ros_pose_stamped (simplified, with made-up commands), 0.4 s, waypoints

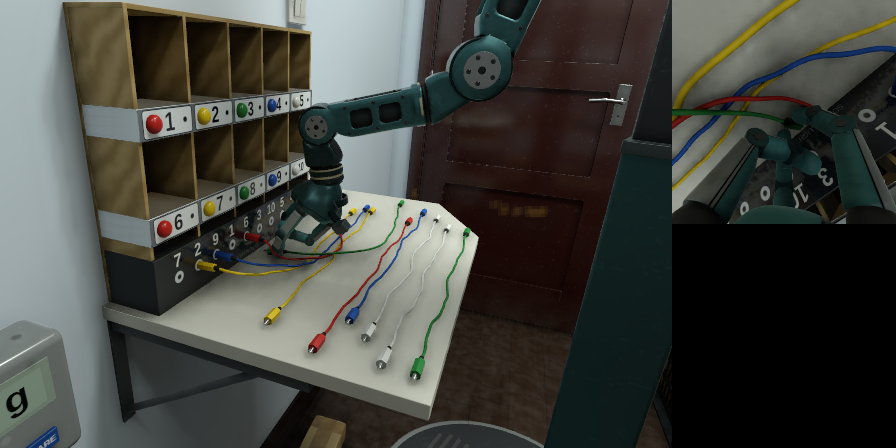R 412 215 11, 39 34 -86, 65 56 52, 29, tips 0 29 107, 17 10 152, -17 10 152. Base. Camera -150 751 353, 60 -72 -35, -76 -65 4
pose: {position: {x: 0.4116, y: 0.2154, z: 0.0109}, orientation: {x: 0.402, y: 0.876, z: 0.243, w: 0.111}}
gripper: {position: 0.0293}
thumb: {thumb_x: 0.0000, thumb_y: 0.0292, thumb_z: 0.1068}
index: {index_x: 0.0172, index_y: 0.0099, index_z: 0.1523}
middle: {middle_x: -0.0170, middle_y: 0.0098, middle_z: 0.1523}
base: {forward: 0.0000, left: 0.0000, turn_left: 0.000}

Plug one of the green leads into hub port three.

pose: {position: {x: 0.4116, y: 0.2154, z: 0.0118}, orientation: {x: 0.403, y: 0.876, z: 0.243, w: 0.111}}
gripper: {position: 0.0271}
thumb: {thumb_x: 0.0000, thumb_y: 0.0292, thumb_z: 0.1067}
index: {index_x: 0.0134, index_y: 0.0077, index_z: 0.1525}
middle: {middle_x: -0.0124, middle_y: 0.0073, middle_z: 0.1524}
